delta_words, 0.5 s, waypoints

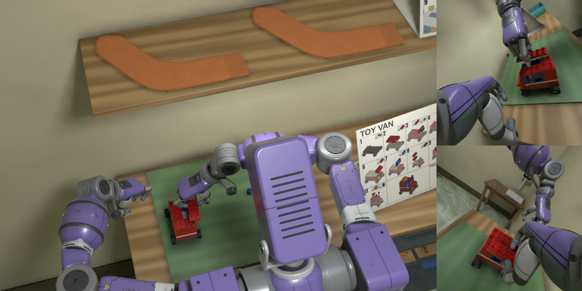R -76 1456 846, -1 100 0, -98 -1 -18, 16, tips 18 25 107, 17 67 108, 6 44 64, -10 42 56. L -246 1469 853, 0 100 0, -70 0 -72, 25, tips 16 -19 107, 17 -75 107, 6 -43 74, -10 -40 65. Base. Camera 2361, 0 81 59, 100 0 0

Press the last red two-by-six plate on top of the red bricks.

R left 14 down 4 near 12 ccw 4 close 15t500505497i501492497m500500500r500500500 L right 0 open 1t500500500i500500500m500500499r500499499
